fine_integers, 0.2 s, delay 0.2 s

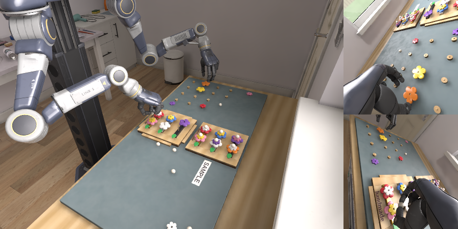R 365 -27 73, 0 0 -100, 71 71 0, 2, tips 18 34 106, 19 58 108, 7 45 63, -10 43 56, -22 42 51. L 434 396 67, 0 0 -100, -78 62 0, 47, tips 15 -16 124, 24 -78 125, 7 -78 125, -10 -40 66, -21 -39 59. Base. Camera 798 -617 614, -40 69 -60, 88 48 -3
36499,-2700,7288,12041,29007,-3,226,1790,3410,10624,1918,5814,10838,666,4457,6291,-1011,4259,5594,-2191,4195,5070,43431,39590,6726,13592,-28289,28,4749,1512,-1557,12435,2399,-7819,12525,656,-7794,12547,-973,-3996,6620,-2132,-3890,5937,0,0,0

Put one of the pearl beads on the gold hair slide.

36470,-2839,7243,12039,29007,-13,0,1851,3868,10430,1954,5384,10593,666,4407,6356,-1024,4280,5580,-2152,4196,5057,43431,39393,6762,13594,-28283,30,4777,1521,-1535,12435,2320,-7874,12525,653,-7802,12545,-976,-3988,6622,-2095,-3906,5888,9,-6,0
